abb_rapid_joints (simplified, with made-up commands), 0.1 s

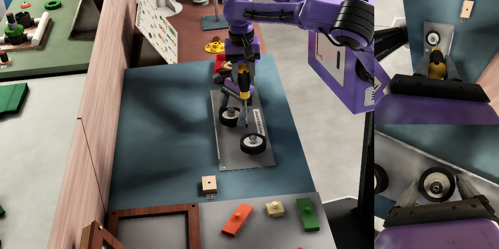R joints 122 40 45 133 53 58 61, 416 -113 42, 33 12 -93, 36 -93 0, 93. L joints 147 23 58 104 112 93 106, 417 56 277, 0 0 -100, 96 -28 0, 35. Torso joints 694. Base. Camera 819 1413 1123, -13 -81 -57, -97 23 -10
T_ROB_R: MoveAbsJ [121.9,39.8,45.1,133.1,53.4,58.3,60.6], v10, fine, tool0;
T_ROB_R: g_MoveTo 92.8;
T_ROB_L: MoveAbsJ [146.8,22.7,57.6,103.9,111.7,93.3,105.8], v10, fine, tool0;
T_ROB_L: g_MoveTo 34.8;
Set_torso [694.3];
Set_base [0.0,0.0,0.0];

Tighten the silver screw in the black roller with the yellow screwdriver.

T_ROB_R: MoveAbsJ [123.9,40.6,45.7,133.7,56.0,59.0,58.7], v80, fine, tool0;
T_ROB_L: MoveAbsJ [145.9,20.4,58.6,102.2,112.3,93.1,106.8], v100, fine, tool0;
T_ROB_L: g_MoveTo 24.9;
